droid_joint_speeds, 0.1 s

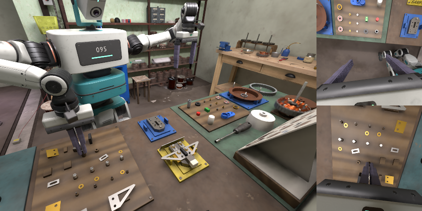R joints 118 52 -124 121 -81 71 -104, 386 -230 32, 0 0 -100, -24 -97 0, 4. L joints 146 83 -113 116 -69 115 -143, 315 401 219, 0 0 -100, 0 -100 0, 128. Torso joints 334. Base. Camera 832 -282 444, -62 59 -52, 68 74 2

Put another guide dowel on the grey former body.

[0.05, 0.01, 0.03, 0.00, 0.06, 0.06, -0.02, 1.00, 0.00, 0.00, 0.00, 0.00, 0.00, 0.00, 0.00, 0.00, 0.000, 0.000, 0.000, 0.00]
